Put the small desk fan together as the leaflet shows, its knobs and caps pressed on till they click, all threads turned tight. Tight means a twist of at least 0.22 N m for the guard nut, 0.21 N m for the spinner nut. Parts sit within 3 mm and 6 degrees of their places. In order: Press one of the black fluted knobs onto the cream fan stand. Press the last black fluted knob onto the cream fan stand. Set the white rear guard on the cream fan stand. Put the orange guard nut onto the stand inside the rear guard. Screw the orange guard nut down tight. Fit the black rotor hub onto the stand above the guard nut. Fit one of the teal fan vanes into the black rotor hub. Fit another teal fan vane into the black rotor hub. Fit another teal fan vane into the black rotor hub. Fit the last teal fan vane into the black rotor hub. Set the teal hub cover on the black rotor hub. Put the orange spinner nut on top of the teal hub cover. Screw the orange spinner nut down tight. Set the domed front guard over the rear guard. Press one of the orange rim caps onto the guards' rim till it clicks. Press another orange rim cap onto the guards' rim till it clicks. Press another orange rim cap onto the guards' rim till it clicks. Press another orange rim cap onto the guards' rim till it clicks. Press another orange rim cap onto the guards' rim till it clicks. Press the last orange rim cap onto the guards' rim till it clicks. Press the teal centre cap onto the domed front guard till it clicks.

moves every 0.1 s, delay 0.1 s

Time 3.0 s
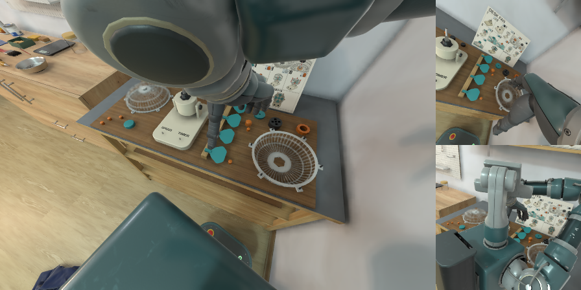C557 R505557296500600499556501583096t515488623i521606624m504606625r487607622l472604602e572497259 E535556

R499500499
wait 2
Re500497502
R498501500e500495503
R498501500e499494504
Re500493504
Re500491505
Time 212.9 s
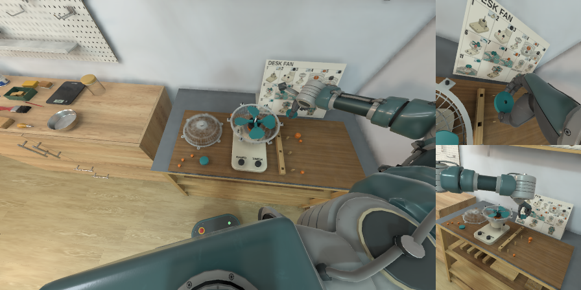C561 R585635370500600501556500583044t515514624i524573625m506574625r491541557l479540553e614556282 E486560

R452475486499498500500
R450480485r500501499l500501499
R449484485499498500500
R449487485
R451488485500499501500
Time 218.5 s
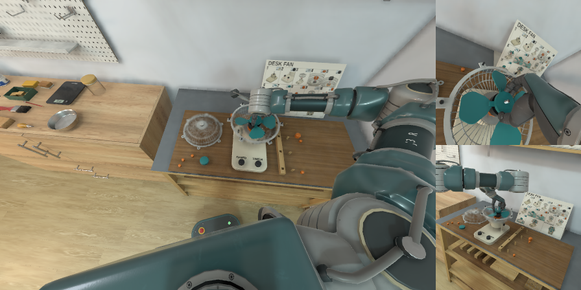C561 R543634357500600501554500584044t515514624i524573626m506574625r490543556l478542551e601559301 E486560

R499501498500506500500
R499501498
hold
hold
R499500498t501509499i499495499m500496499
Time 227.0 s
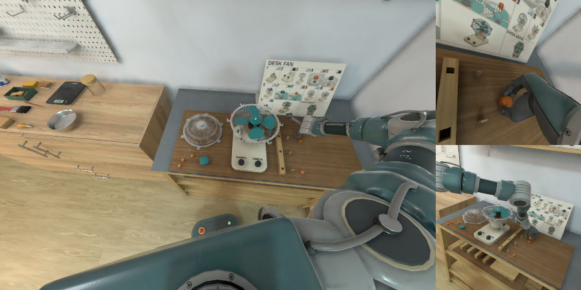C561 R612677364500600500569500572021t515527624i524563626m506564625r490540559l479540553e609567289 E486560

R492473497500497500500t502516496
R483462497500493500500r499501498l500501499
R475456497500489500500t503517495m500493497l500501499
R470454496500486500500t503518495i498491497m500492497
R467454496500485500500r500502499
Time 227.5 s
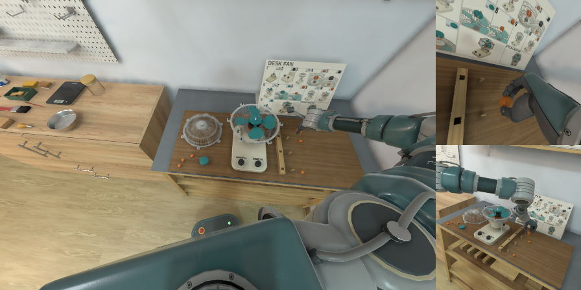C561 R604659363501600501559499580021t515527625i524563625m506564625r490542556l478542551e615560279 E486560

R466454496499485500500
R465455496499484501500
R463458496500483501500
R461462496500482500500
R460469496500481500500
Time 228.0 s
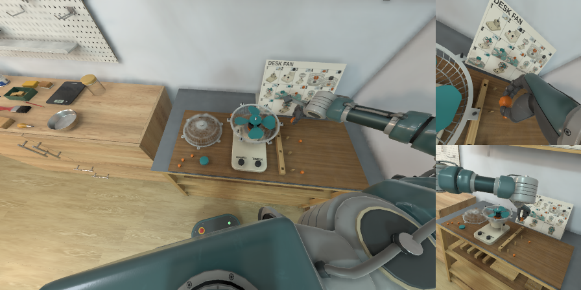C561 R584634361501600501529499596021t515527625i524563625m506564625r490543556l478542551e619556270 E486560

R459475496500481501500
R458482495500481501500
R458487495499481500500
R459489496499481500500
R459489496500481500500
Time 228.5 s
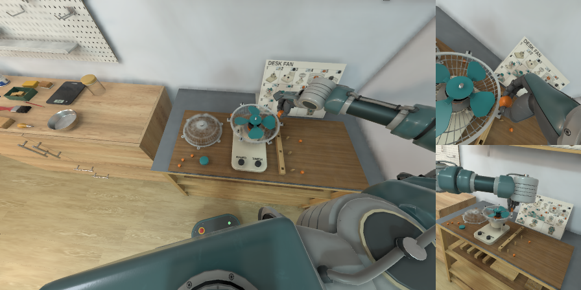C561 R565625359501600500497500600021t515527625i524563625m506564625r490543556l478542551e618556273 E486560

R459490495500481500500
R461491495500481500500
R465493496500484501500
R471496496500487501500
R482503497500492500500
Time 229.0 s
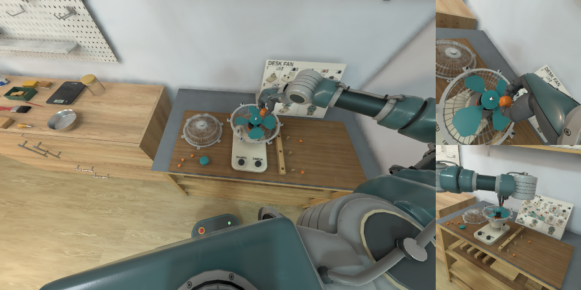C561 R545620357500600500465500594021t515527625i524563625m506564625r490543556l478542551e615556281 E486560

R491508498500496500500
R497509498
R499506498
R500503499
R499502499
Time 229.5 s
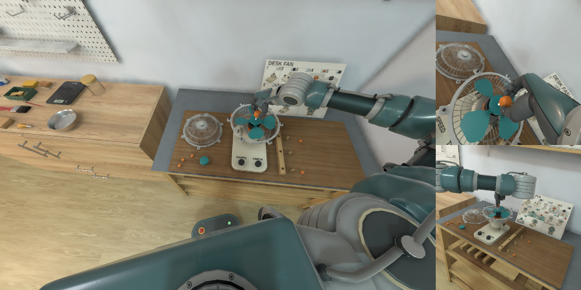C561 R541624356500600500460500592021t515527625i524563625m506564625r490543556l478542551e614557282 E486560

R499502499
hold
R499500498
hold
hold
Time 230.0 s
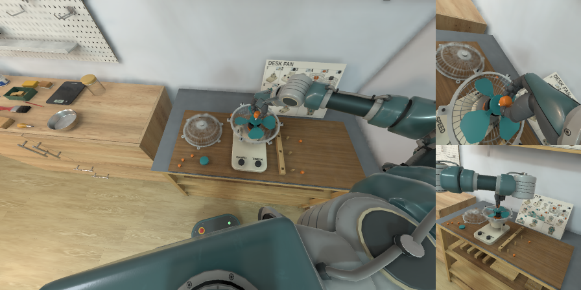C561 R541625356500600500460500592021t515527625i524563625m507564625r490543556l478542551e614557282 E486560

hold
R499504499
R499508498
R499509498
R500507499
hold
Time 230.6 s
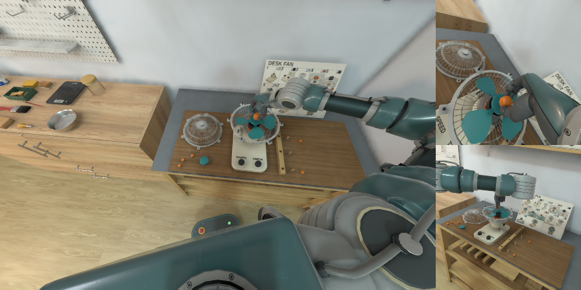C561 R542628356500600500460500592021t515527625i524563625m506564625r490543556l478542551e614558283 E486560

R499501498
hold
hold
hold
R499502498
R499504498
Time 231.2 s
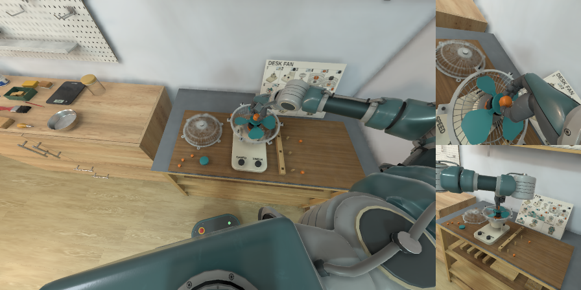C561 R542629356500600500460500592021t515527625i524563625m506564625r490543556l478542551e614558283 E486560

R499504498
hold
hold
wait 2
R500501498500518500500
R500501499500537500500t501517495i499492498
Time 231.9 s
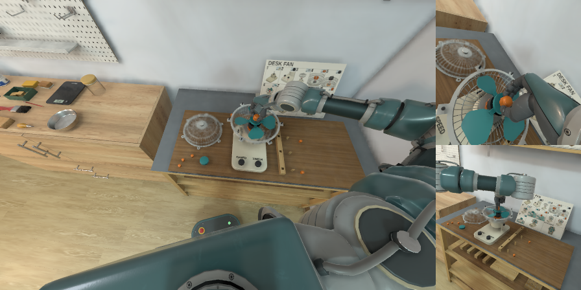C561 R542630357500600500469500595020t515528624i524562625m507565625r490543556l478542551e613558284 E486560

R500501499500547500500
R501501499500549500500
R501500499500550499500
R501500499500551499500
R501500498500551499500e469510533
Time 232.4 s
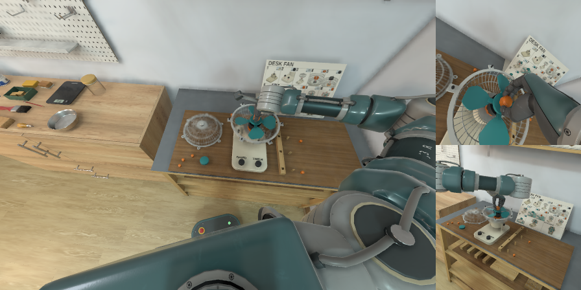C561 R542630357499600500546500589020t515528624i524562625m507565625r490543556l478542551e602564299 E486560

R502500497500549499500
R501500497500533499500
R501500497500514499500t500515496i499493498m499492497
Rt501517495i499492497m499491496
hold
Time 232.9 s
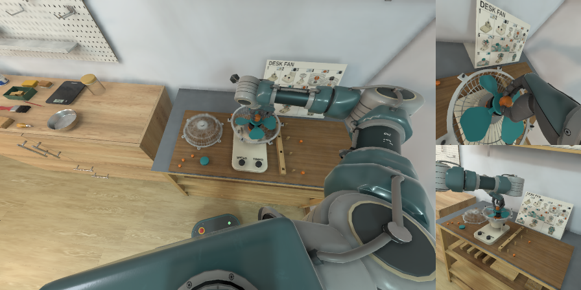C562 R543630356500600501588500548020t516528624i524562626m507564625r490543556l478542551e594567306 E486560

hold
R500499497t500511497i499495499m500495498
R499499497t500502500i500499500m500499500
R498499497t500499500i500501500m500501500
Rt500498500i500501500m500501500
Rt499498500i499502500m500502500
R499500499500495500500t499498500i499502500m500503500
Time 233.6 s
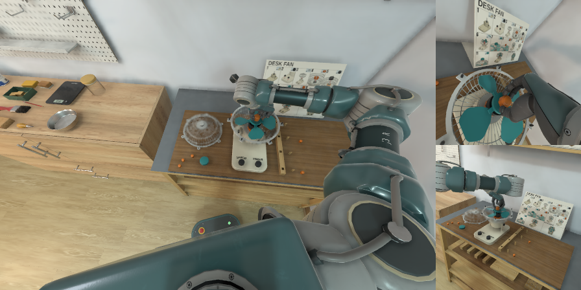C562 R542630356500600500588500548024t517526625i525565626m506566625r490543556l478542551e593567307 E486560

R499500499500476500500t499494500i500509500m500507500r500498502l500499502
R499499499500456500500t499495499i499509499r500499504l500499503e529486475
R499498498500447500500t499497500i499506500r500498507l501497504
R499499498499445500500l501499505
R499500498499444500500i500499500r500500504
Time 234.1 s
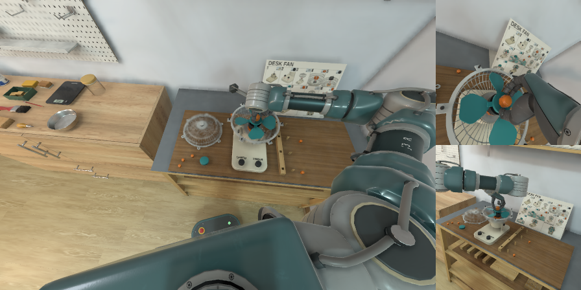C561 R542630356500600500543500590038t515521624i524574625m506573625r490541561l478539554e606562295 E486560

R499499499500445501500r500500502l500500503
R499498499501452501500r500500502e518488473
R499498499501459501500l500500502
R499498499501463501500r500500502
R500499499500465501500r500499501
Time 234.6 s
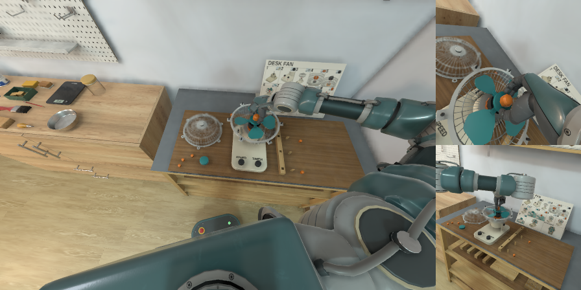C561 R542630356501600499457501590037t515521625i524573625m506573625r490541565l478539559e614558283 E486560

R500498500500467501500r500499501
R499498500501468501500
R499498500501467500500
R500499499500465500500
R499499498500463500500e490502517
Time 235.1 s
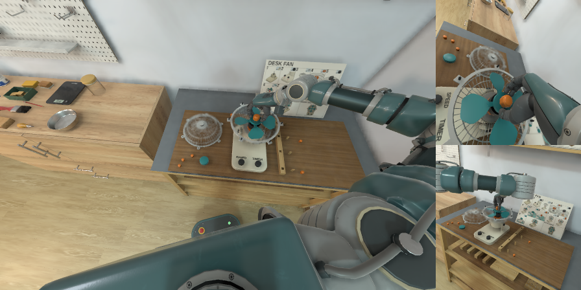C561 R542630356501600500413501549037t515521625i524573625m506573625r490540566l478540559e612558285 E486560

R498499498500458500500
R498499499500451500500
R499500498499447500500e472506536
R499499499499445500500
R499498499500444499500
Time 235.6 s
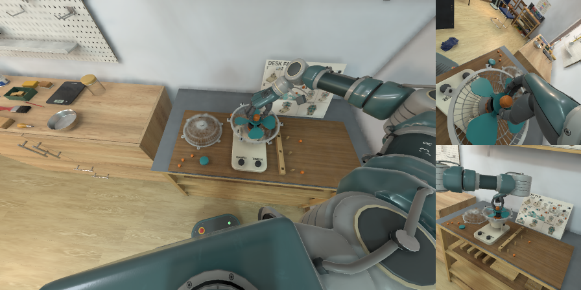C561 R542630356500600500406500466037t515521625i524573625m506573625r490540566l478540559e600561301 E486560

R499499498500444499500e461502536
R499500498499444499500
R500499499500445498500
R500499498500457498500
R500499498500478498500
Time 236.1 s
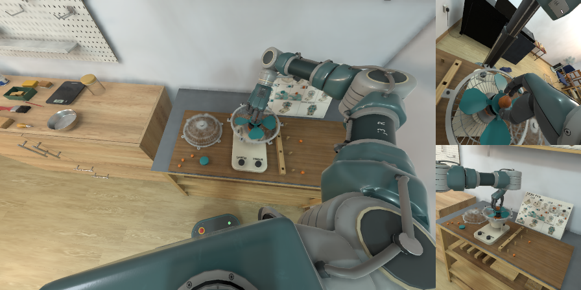C562 R542630356499600500479500402037t515521625i524573625m506573625r490540566l478540559e584561314 E486560

hold
hold
hold
R499499499t500506500i500495500m500495500
R499498499
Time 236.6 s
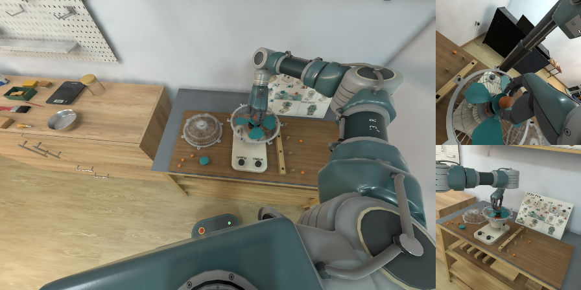C562 R542630356500600500490500401037t515521625i524572625m506573625r490540566l478540559e582561315 E486560

Rt500506499m500495500
Rt500501499i500495500m500495500
Rm500495500
R499500498i500495500m500495500
Rt500499500i500495500m500495500e498497501
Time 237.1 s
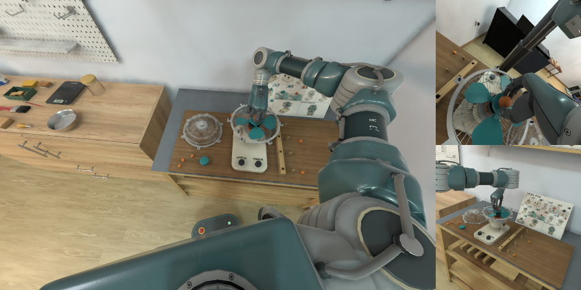C562 R542629356500600500490500401025t515524624i524565625m506565625r490540566l478540559e583561315 E486560

R499500499500504500500i500495500m500501500
R499500499500523500500t500503500i499499500m500499500
R500501499501543500500t501510498i499496498m500495498r500500498l501500499
R501500498501553501500t501515496i498494497m499492497r500500497l501500497e532501478
R500499498501555501500t501512497
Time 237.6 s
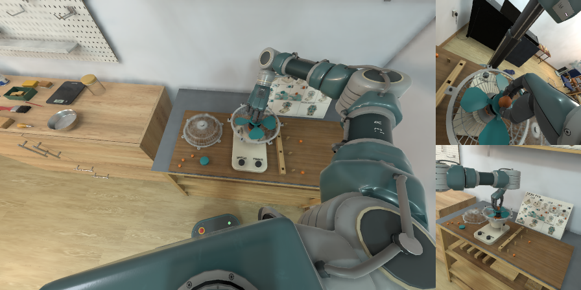C562 R543630356501600500450501414022t515526624i524562625m507564626r490540565l479540559e591561309 E486560

R499499499501556501500t502512497i499493498m499491496r500500497
R499499499501556501500t502514497m500490496r500500497l500500498e536496463
R500499499501556501500l500500498
R500499499501554501500r500500497l500500498
R500499498501548500500r500500497l500501498
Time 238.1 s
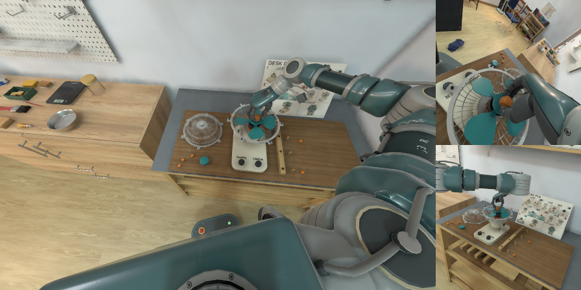C561 R542630356501600500400500498020t515528624i524562625m506564625r490540561l479540555e609559291 E486560

R500499498501541500500
R500500498501537500500r500501498l500501498
R500500498501535500500e508495487
R500500498501533500500
R500500497500531500500r499501499l500501499
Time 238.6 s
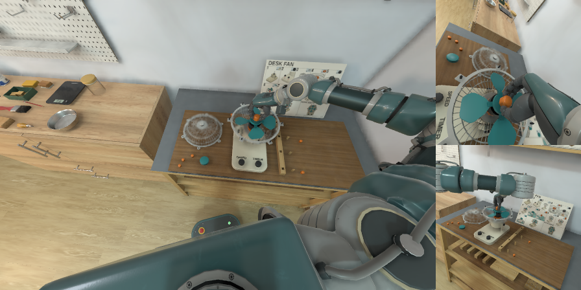C561 R542630356500600500424500566020t515528624i524562625m506564626r490541558l478541552e614557283 E486560

R500500497500532500500
R500500497500534499500
R499500497501535499500t501512496m499489495r500501499l500500499
R499500497501539499500
R500500498500546499500
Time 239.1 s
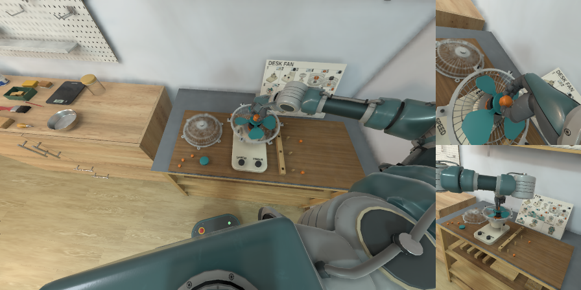C562 R542630356500600500477500597020t515528624i524563625m506565626r490542556l478542551e612558285 E486560

R500500498500551499500e478505533
R499499498501554499500
R499499498501556499500
R499499497500556499500
R499499497499547499500e469507529
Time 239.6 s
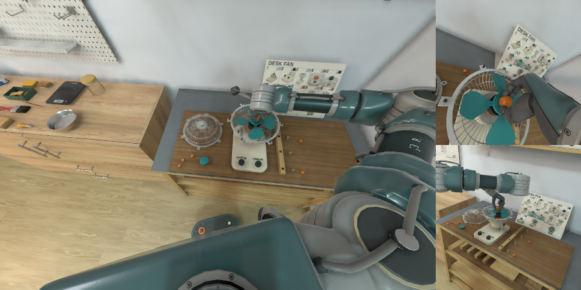C562 R542630357499600501567500574020t515528623i524562625m506564625r490542556l478542551e597563303 E486560

R499499497499526499500
hold
R499499496500501499500
hold
hold
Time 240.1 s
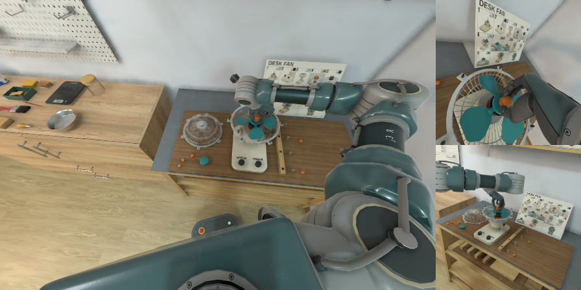C562 R542630356499600501588500548020t516528623i524562625m506564625r490542556l478542551e593564307 E486560

R499498497t500508499i499495499m500494498r500501500
Rt500501500i500499500m500499500r500501500
Rt500499500i500501500m500501500r500499500
R498499497499496499500t500499500i500501500m500501500r500499500
R499500498499477499500t500498499i500502499m500502499
R499500498500456500500t500497499i500502499m500502499
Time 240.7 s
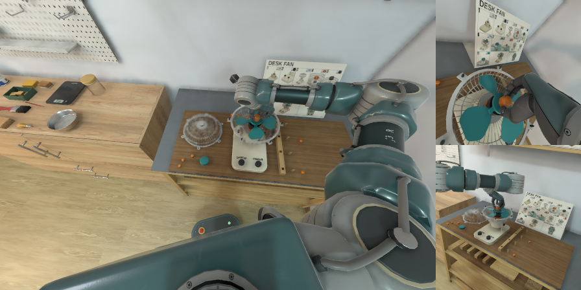C562 R542630356500600500584500554024t516526624i525565626m506566626r490542556l478542551e595563305 E486560

R499499497500446500500t499494500i499508499m500507499r500499502l501499502
R499499498500444500500i499509500m500506500r500499503l500499503
R499499499500444500500t499498501i499507500r500499507l501497504e530490461
R499499499500445500500i500502501l501499505
R499499498501452500500i500499500l500500504e517490474
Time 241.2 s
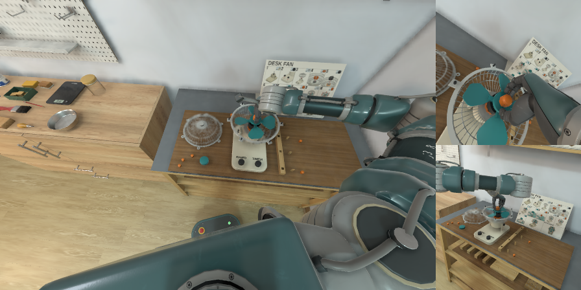C561 R542630356500600499503501600038t515521624i524574625m506573625r490540561l478539554e611559288 E486560

R499499498501460500500i500498500r500500503l500500503
R500498499500464500500
R500499500500465501500t500499500r500500502l500500502
R500499500501467501500l501500502
R500499499501469500500r500500501
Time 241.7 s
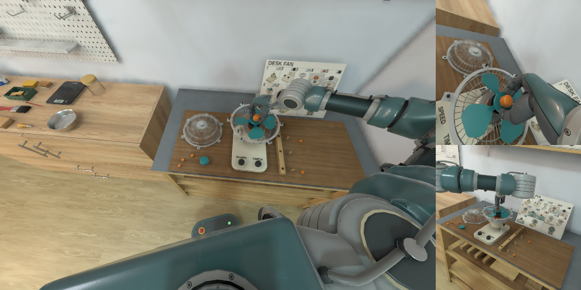C561 R542630356500600499436501577037t515521624i524573625m506573625r490540565l478539559e614556283 E486560

R499499499500468500500
R499499499500465500500e493500513
R499499499500463500500
R498499498500460500500
R498500498499452500500e479504530
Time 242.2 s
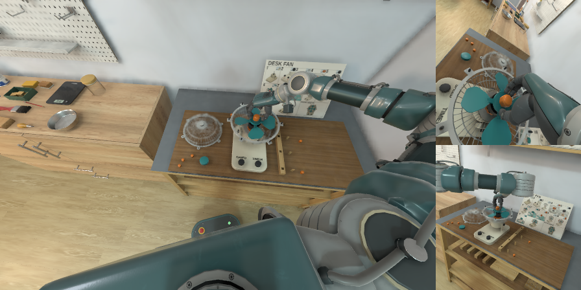C561 R542630356501600500403501524037t515520624i524573625m506573625r490540566l479539560e609558290 E486560

R499499498499446500500
R499498499500445500500
R499499498500445499500e464504537
R499499498500444499500
R499499499500444499500
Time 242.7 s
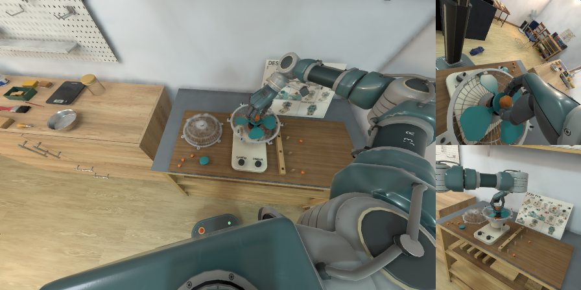C562 R542630356499600501426500432037t515520624i524573625m506573625r490540566l479539560e593559308 E486560

R500500498499444498500e462499528
R500499499499455498500
R500498499500476498500
hold
hold
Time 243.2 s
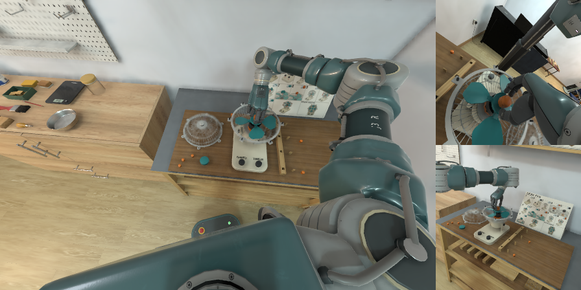C562 R543629356499600500490500401037t515520624i524573625m506573625r490540566l479539560e583558315 E486560

R500500499
Rt500504500i500496500m500496500
R499499499
Rt500504500i500496500m500496500
Rt500504500i500496500m500496500
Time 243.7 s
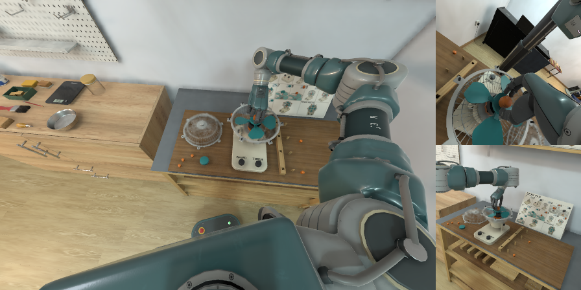C562 R543629356500600500490500401031t515524624i524569625m506569625r490540566l479539560e582558315 E486560

Ri500496500m500496500
Rt500499500i500496500m500496500
Ri500496500m500496500
R499500498i500496500m500496500
R499500498500510500500i500496500m501500500
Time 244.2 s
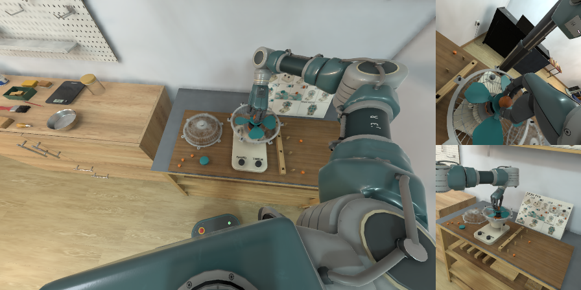C562 R543629356500600500490500401025t515524624i524564625m506564625r490540566l479539560e582558315 E486560

R499500498501532500500m500501500
R500500499501549500500t501507499i499498499m500497499r500500499l500500499e528502480
R500500499501555501500t501512498i499496498m500494498r500500497l500500497
R499499499501555501500t501517496i498493498m500490497e535498471
R499499499501555501500i499493498m499490496r500500497
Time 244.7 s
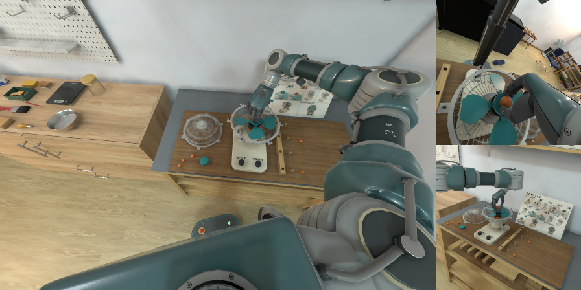C561 R542630356501600500427501432021t515527624i524562625m507565626r490540564l479539558e596559305 E486560

R499499499501556501500t501515496i499492498m499489496r500500497l501501497
R500500500501556501500e531495463
R500500500501552501500r500500497
R500500499501545500500r500500497l500500498
R500500499501539500500
